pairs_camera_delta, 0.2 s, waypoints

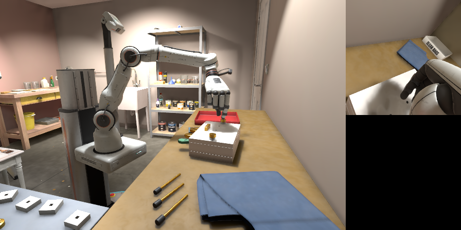R 242 -6 971, 4 97 24, 12 23 -97, 24, tips 21 35 177, 21 98 178, 9 62 106, -14 57 94, -30 56 85. Base. Camera 385, -2 -97 -24

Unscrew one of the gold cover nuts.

position x=+21 y=-3 z=+39 rotation rx=+0.5 ry=+2.4 rz=+1.7 grip=+1 thumb thumb_x=-1 thumb_y=+0 thumb_z=+0 index index_x=+0 index_y=+0 index_z=+0 middle middle_x=+0 middle_y=+0 middle_z=+0 ring ring_x=+0 ring_y=+0 ring_z=+0 little little_x=+0 little_y=+0 little_z=+0 | base forward=+0 left=+0 turn_left=+0.0
